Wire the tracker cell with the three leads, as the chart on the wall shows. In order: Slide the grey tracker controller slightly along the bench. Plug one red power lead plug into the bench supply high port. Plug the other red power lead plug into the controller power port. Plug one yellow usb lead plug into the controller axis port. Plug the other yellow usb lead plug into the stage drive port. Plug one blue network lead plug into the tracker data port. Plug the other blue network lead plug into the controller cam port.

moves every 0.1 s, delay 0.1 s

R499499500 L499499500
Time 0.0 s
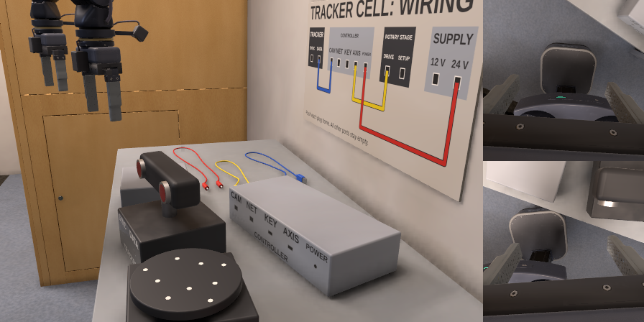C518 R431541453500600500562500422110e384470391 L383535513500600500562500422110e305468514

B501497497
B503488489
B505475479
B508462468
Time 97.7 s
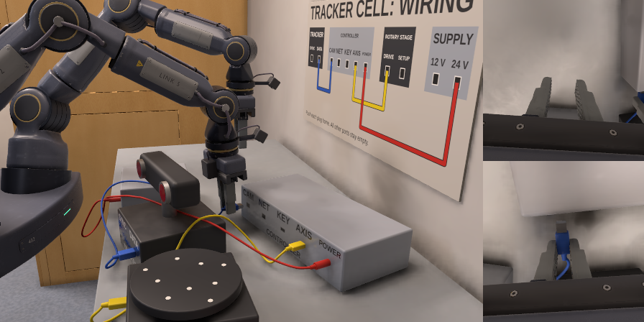C518 R493594456507600502547499412015e423497433 L499571504500600500523500403030e427488526

R505500501
R507500502
R508499504
R508499505
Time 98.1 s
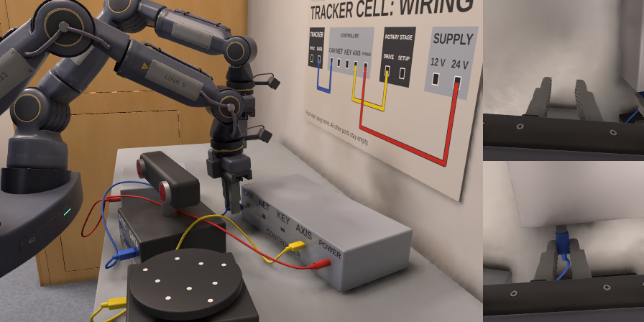C518 R496594457507600501548498412015e425500434 L499571504500600500523500403030e427488526

R508499505
R508499505
R508499505
R508499505
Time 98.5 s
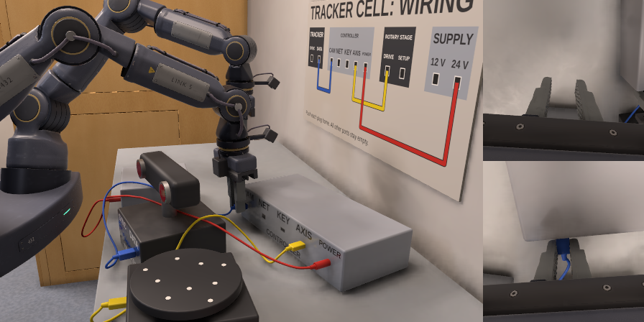C518 R498594458505600501548498412015e427503435 L499570503500600500523500403030e427488526

R508499504
hold
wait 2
R503499502
R501499501502500498500
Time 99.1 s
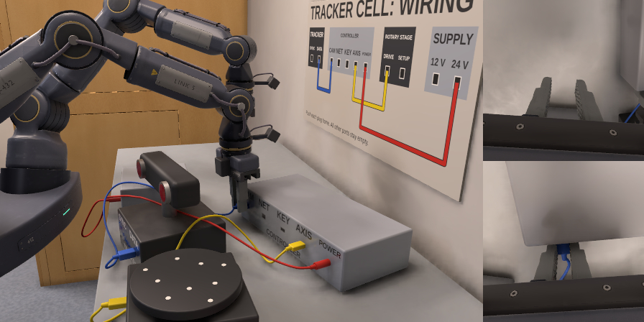C518 R499594459505600501548498412015e427504435 L499570503500600501523500403030e428488526

R499499500
R498499499
R497499499501500500500
hold
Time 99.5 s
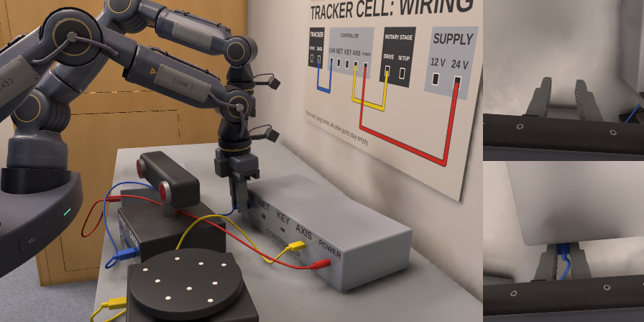C518 R499594459507600502548499412015e427503435 L499571504500600500523500403030e428488526

hold
R497499499500500500512
hold
hold
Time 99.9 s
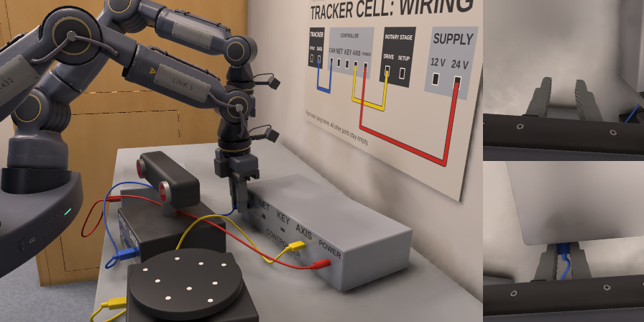C518 R499594459507600503548499412015e427502434 L499571504500600500523500403030e427488526

hold
hold
hold
R500496499 L492498500
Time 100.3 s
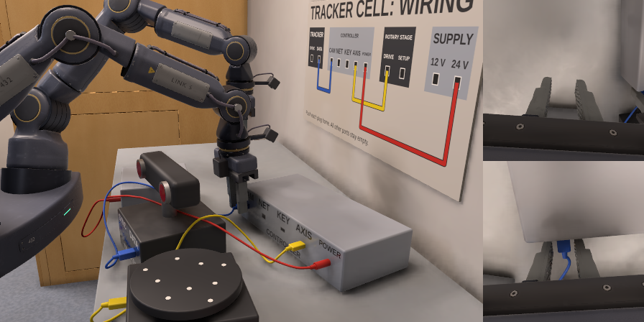C518 R498594459506600503548499412027e426502434 L499570504500600500523500403030e427488526

R499490499 L479496502
R498479499 L468494503
R497468499 L464493504
R495460498 L472494503
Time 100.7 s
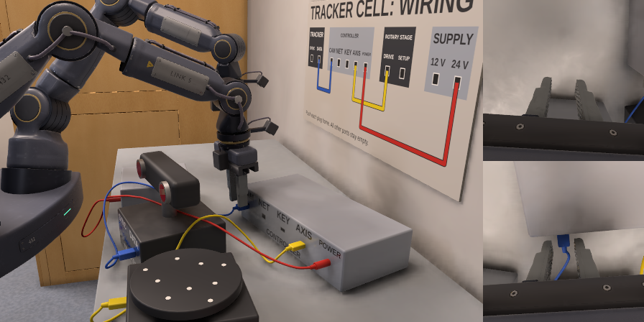C518 R498586459506600503548499412027e425499433 L488569505500600500523500403030e419482529

R490455496 L486497501
R479455494
R465461490e468465490 L499499499
R461469490e466467489
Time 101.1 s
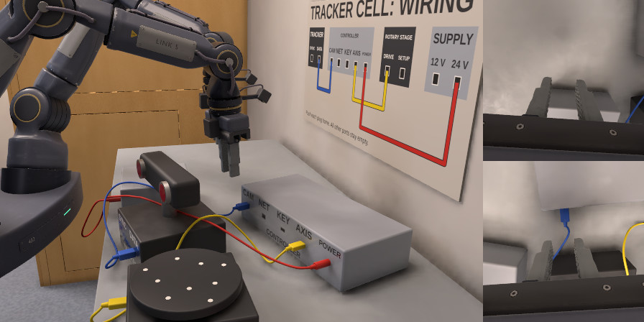C518 R490569457507600503548499412027e415487430 L485568506500600500523500403030e416480530

R468478492e474477490
R482488495500500501500e487489494
R492495497
hold
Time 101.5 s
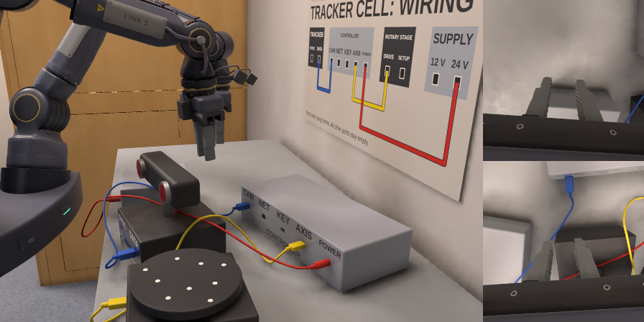C518 R481563454506600503548500412027e407481427 L485568506500600500523500403030e416480530

hold
hold
hold
hold
